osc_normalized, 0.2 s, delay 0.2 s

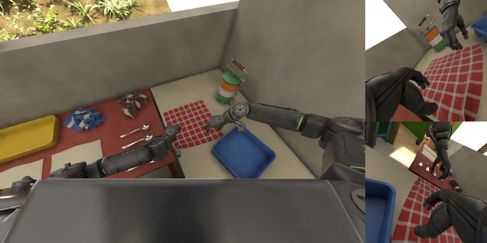R 417 -171 878, -1 0 -100, -2 100 0, 44, tips 13 11 105, 20 68 105, 5 68 106, -8 34 55, -18 33 50. L 389 32 886, 24 -11 -96, -91 33 -27, 40, tips 13 -14 105, 20 -66 105, 5 -67 105, -8 -34 55, -18 -33 50. Base. Head 0 60. Camera 120 -1 1492, 50 0 -87, 0 -100 0

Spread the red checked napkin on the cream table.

[0.082, -0.011, -0.024, 0.000, 0.002, -0.187, -0.10, 0.000, 0.000, 0.000, 0.000, 0.000, 0.000, 0.000, 0.000, 0.000, 0.000, 0.000, 0.000, 0.000, 0.000, 0.000, 0.041, 0.021, -0.026, -0.001, 0.039, 0.092, -0.10, 0.000, 0.000, 0.000, 0.000, 0.000, 0.000, 0.000, 0.000, 0.000, 0.000, 0.000, 0.000, 0.000, 0.000, 0.000, 0.000, 0.000, 0.000, 0.000, 0.000]
